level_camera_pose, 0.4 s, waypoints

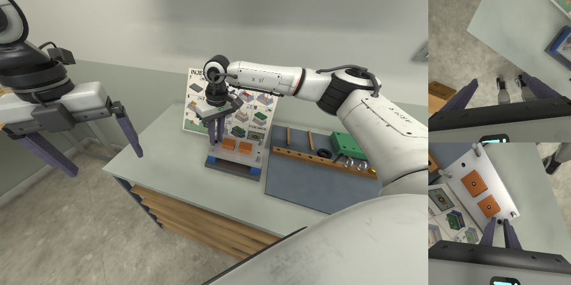R 7 389 408, 0 100 0, -85 0 -53, 23. L -250 264 209, 0 100 0, 92 0 40, 128. Base. Camera 487, 0 70 71, 100 0 0
R502597352500600500415500447023 L437566302500600500592500540128 B500500500

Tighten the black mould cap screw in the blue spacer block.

R502597352500600500450500413000
